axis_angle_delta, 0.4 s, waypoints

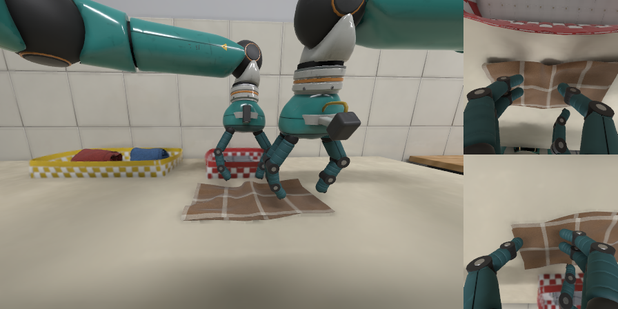R 428 -135 827, 17 -4 -98, 3 100 -4, 56, tips 0 -37 145, 12 37 147, -12 37 147. L 505 -46 827, -16 2 -99, 0 -100 -2, 53, tips 0 35 145, 12 -35 146, -12 -35 147. Base. Head -3 12. Camera 185 -5 934, 98 -5 -21, -5 -100 0

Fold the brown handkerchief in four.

right position: 0.2 4.5 -0.2; rotation: 0.79 0.25 0.56 2.3; gripper: 5.5; thumb: 0.0 0.0 0.0; index: 0.0 -0.1 0.0; middle: 0.0 -0.1 0.0
left position: 0.7 -1.7 -0.4; rotation: -0.24 -0.91 0.34 0.2; gripper: 5.4; thumb: 0.0 0.1 0.0; index: 0.0 0.0 0.0; middle: 0.0 -0.1 0.0
base: 0.0 0.0 0.0
